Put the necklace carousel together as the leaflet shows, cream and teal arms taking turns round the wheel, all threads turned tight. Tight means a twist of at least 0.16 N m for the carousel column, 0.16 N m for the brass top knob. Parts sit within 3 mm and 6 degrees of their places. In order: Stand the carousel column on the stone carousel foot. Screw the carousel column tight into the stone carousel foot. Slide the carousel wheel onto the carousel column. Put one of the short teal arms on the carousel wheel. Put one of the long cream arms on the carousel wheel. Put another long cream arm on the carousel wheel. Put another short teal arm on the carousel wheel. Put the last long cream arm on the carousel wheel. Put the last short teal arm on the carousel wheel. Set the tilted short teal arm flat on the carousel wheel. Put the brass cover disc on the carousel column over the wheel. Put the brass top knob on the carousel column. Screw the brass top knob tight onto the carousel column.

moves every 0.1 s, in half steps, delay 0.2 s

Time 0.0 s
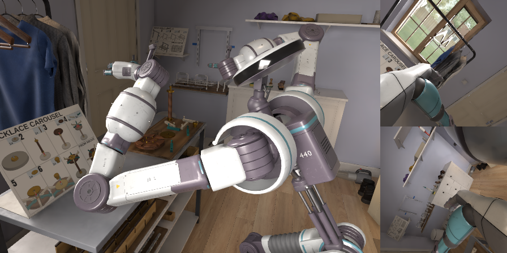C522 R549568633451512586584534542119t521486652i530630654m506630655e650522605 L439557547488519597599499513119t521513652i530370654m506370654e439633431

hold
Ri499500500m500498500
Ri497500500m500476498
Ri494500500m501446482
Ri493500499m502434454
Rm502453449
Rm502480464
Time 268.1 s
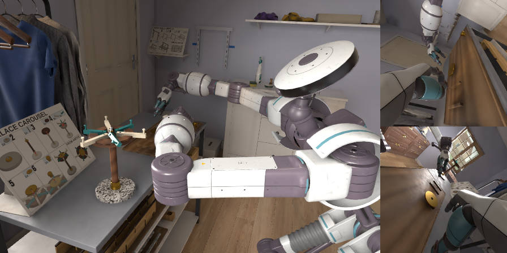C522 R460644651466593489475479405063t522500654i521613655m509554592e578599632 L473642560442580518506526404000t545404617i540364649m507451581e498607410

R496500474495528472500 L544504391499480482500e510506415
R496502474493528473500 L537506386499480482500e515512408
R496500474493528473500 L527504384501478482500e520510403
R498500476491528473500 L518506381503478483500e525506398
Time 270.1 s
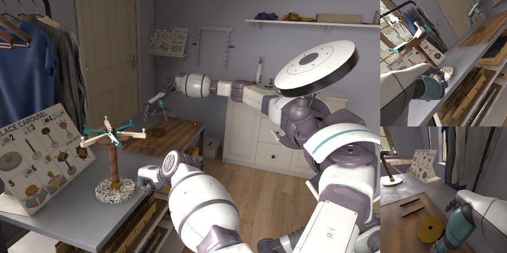C522 R460645630517586452406500467068t522498653i522619655m509554593e580597633 L472649444482598512575521437000t545404617i540364649m507451581e549610316

L442518528500498498500
L452512530500498500500
L473506521
hold
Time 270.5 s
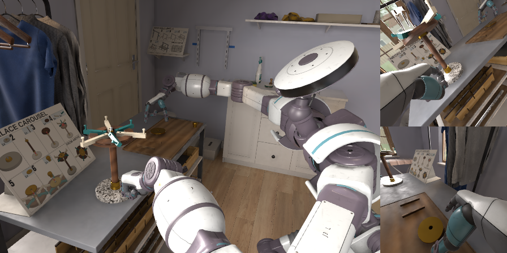C522 R460646630517586452406500467068t522498653i522619655m509554593e581598633 L461652446484598513577520440000t545404617i540364649m507451581e542611321

hold
hold
hold
hold
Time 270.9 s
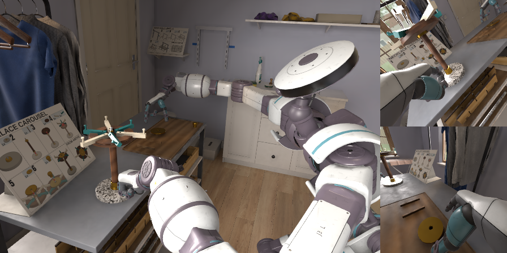C522 R460645630517586453406500467068t522498653i522619655m508554593e581598633 L460652447483598513577521440000t545404617i540364649m507451581e541612321

hold
L500502500
hold
hold
hold
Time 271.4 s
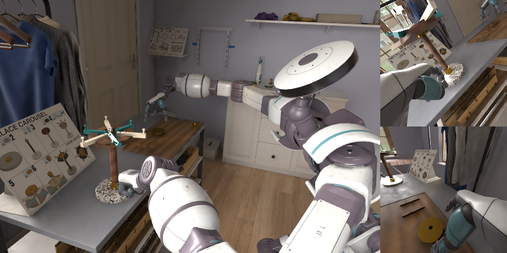C522 R460645630517586453406500467068t522498653i522619655m509554593e581598633 L459652447483598513577521440000t545404617i540364649m507451581e541612322

Lt500501501
Lt499514515i496501501m500499501
Lt493549535i490503503m501498505
Lt486581536i486506504m501499507
Lt483587519m501497510
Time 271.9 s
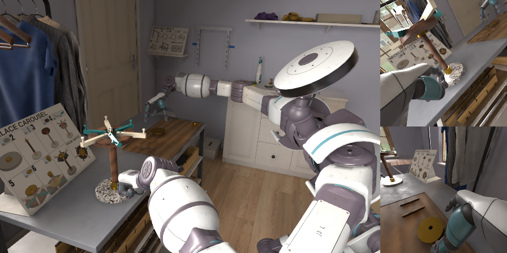C522 R460645630517586453406500467068t522498653i522619655m508554593e581598633 L459652447483598513577521440000t544412627i537364650m507450581e541612322

Lt484562501i492505501m500496508
Lt489533495
Lt494514496
hold
